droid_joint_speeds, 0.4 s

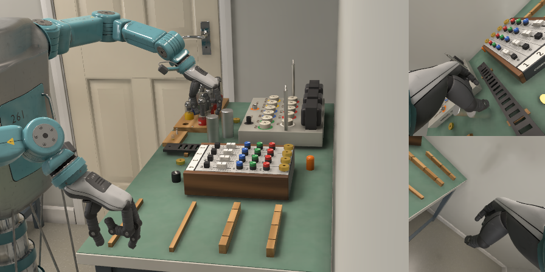R joints 79 75 -81 121 52 -61 55, 484 -331 133, 0 0 -100, 100 -1 0, 29, tips 15 16 124, 15 77 125, 6 44 75. L joints 81 82 -84 114 60 -52 42, 487 399 133, 1 0 -100, -100 0 -1, 29, tips 15 -16 124, 15 -77 125, 6 -43 74. Torso joints 305. Base. Camera 855 -1104 643, -23 91 -36, 97 22 -6

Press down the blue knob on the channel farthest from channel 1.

done
